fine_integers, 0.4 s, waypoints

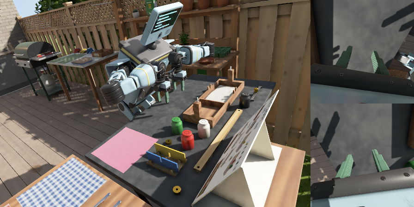R 340 -200 886, 1 -1 -100, 100 1 1, 50. L 342 -26 887, -1 0 -100, -100 -1 1, 50. Base. Camera 1031 -992 1425, -61 64 -47, 77 62 -17
34003,-20021,88599,22027,22233,5,5027,34203,-2632,88668,22307,-22022,-180,5046,0,0,0

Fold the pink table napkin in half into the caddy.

33997,-19996,88578,22026,22231,8,5027,34234,-2669,88671,22309,-22020,-178,5046,0,-1180,0
